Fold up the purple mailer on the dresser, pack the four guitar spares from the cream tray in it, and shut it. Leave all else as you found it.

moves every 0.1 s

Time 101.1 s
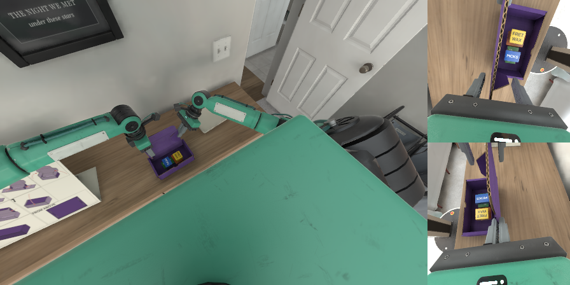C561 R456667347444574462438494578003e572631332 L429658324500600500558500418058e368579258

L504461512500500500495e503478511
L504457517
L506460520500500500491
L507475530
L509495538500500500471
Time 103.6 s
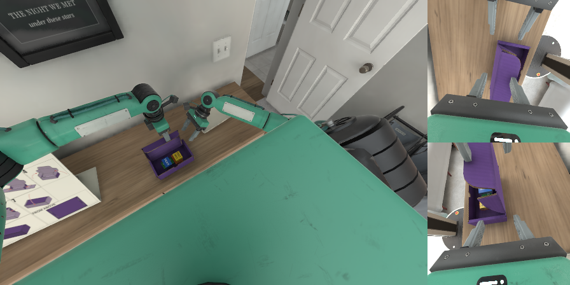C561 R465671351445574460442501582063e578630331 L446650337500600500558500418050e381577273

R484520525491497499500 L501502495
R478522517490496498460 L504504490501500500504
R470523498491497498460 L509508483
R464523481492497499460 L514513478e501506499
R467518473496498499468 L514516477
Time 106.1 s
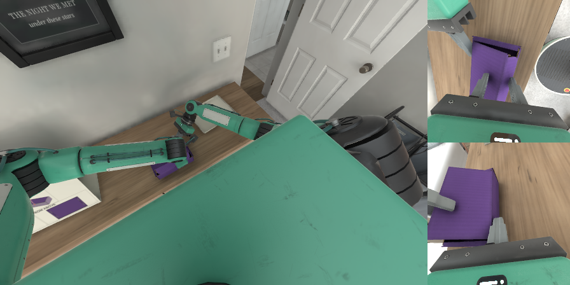C561 R448686346450566445438517577000e555636329 L457676321481594528553534422045e387591273

L499508499
hold
hold
hold
R500500497499501500500 L498496501499501499500
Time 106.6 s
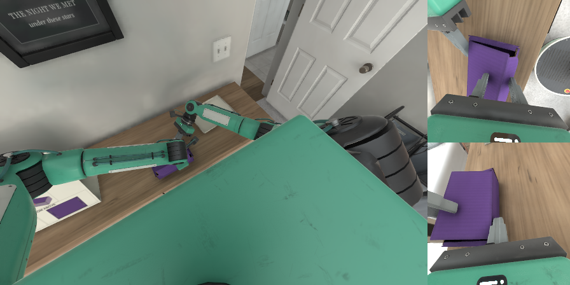C561 R448686346450566445438517577000e555636329 L457678321481594528553534422045e388592272

R499500499499503500500 L499492501497502498500
L498488503496502498500
L496486505497501498500
L495488507
L495492507502499501492
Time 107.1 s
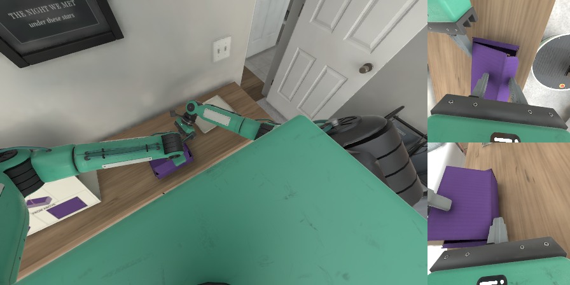C561 R448686346448566446440517578000e556636329 L456673322485596523552528419045e386589272

L495497506504499502500
L496501505506500503500
hold
hold
hold
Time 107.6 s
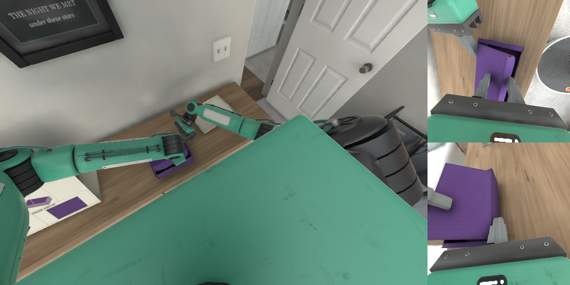C561 R448686346448566446440517578000e556636329 L455672324482594528551533421037e386589272

hold
hold
L499504500
L499508499501500501500
L499510499
L499508500501500500507
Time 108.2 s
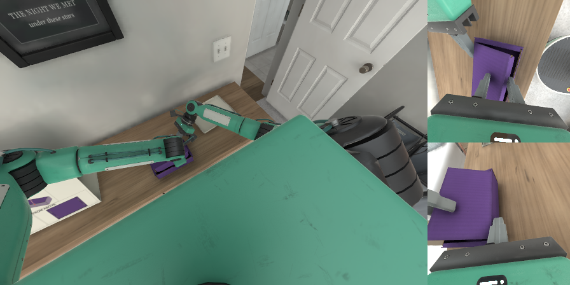C561 R448686346448566446440517578000e556636329 L455676323482594528551534421038e386590272

L499507500e502502501
L500508500
L500504500
hold
hold
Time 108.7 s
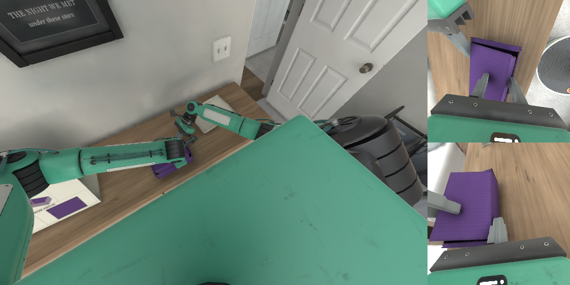C561 R448686346448566446440517578000e556636329 L456678323482594529551534421045e387591272

hold
hold
L500500495495500497500
L502501490489500494515
L502505490488500493500
R500499498 L503509493489500493500
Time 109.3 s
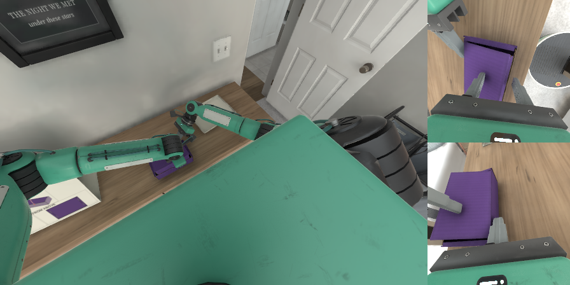C561 R448686346448566446440517578000e556636329 L457679320489598518552521417060e386591271

R500499497 L502512495490500494500
R500499499 L500511498492500495500
R498497508502500499500 L500508499495500497500
R497492518503501497500 L500503499
R507481522505501496500 L498486497
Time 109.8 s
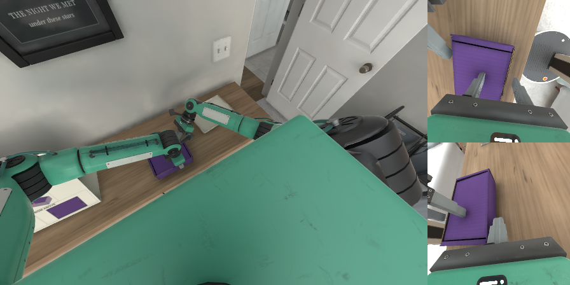C561 R447685349449568447441517579000e554635331 L457683320496600506553508416060e386594271

R520470521508501495520 L495466494e487479499
R532466518510501494500 L488453486e478470494
R537468515510501493540 L482456476e472472485
R540472513511501493540 L474465469e467477476
R537476509511501494500 L470476467e468481472
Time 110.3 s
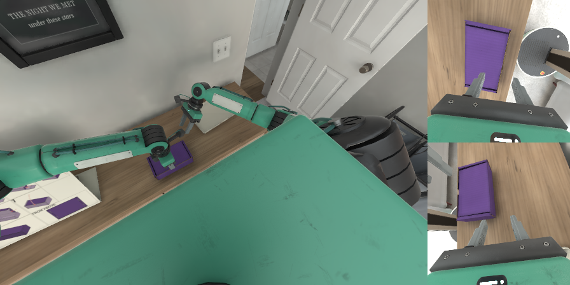C561 R463669360456581462444509582060e569626338 L449663311496600506553507416060e374581264

R522487505 L479487478e479491479
R508495502502501499500 L491495492e493497492
hold
hold
R500499498
